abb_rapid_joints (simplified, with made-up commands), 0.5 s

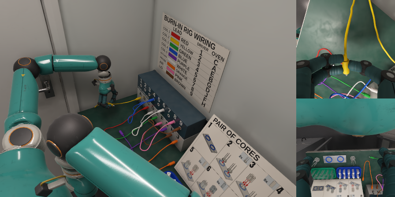R joints 156 56 -55 124 147 -98 26, 197 -63 326, 1 0 -100, 0 100 0, 126, tips 0 -75 146, 12 74 147, -12 74 147. L joints 117 107 -91 99 111 -81 -136, 466 456 99, 3 -12 -99, 88 47 -3, 6, tips 0 12 128, 12 -11 129, -12 -10 130. Torso joints 368. Base. Camera 169 -317 840, 43 63 -64, 85 -52 6
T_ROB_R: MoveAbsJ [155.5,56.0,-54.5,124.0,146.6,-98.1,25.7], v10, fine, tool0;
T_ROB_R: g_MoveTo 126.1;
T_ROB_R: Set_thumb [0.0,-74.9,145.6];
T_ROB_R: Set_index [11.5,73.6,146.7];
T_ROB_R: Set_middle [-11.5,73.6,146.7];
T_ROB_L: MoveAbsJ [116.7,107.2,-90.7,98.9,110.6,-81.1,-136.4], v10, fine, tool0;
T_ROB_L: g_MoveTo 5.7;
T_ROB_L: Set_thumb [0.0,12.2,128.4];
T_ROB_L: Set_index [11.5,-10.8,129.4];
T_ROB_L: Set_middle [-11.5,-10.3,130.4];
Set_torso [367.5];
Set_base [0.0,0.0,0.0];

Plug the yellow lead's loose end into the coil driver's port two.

T_ROB_R: MoveAbsJ [155.5,56.1,-54.5,124.0,146.6,-98.1,25.6], v10, fine, tool0;
T_ROB_L: MoveAbsJ [125.2,97.2,-90.7,82.3,108.9,-88.3,-103.9], v200, fine, tool0;
T_ROB_L: g_MoveTo 0.0;
T_ROB_L: Set_thumb [0.0,2.7,122.9];
T_ROB_L: Set_index [11.5,-2.8,125.4];
T_ROB_L: Set_middle [-11.5,-2.3,126.3];
